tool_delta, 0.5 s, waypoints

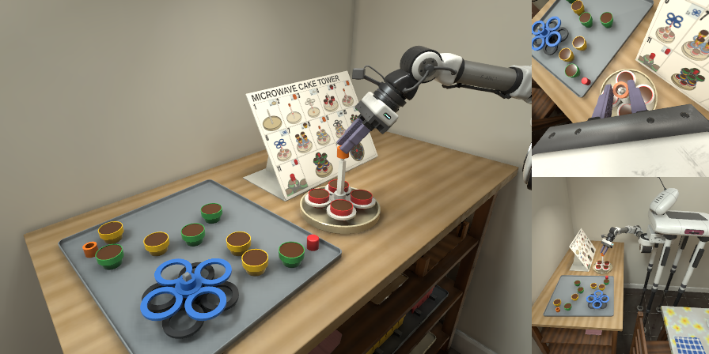R 170 300 738, -64 77 0, -1 0 100, 26. Base. Camera 482, -2 46 89, 100 4 0

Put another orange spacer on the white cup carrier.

R471499535500500500495 B500500500
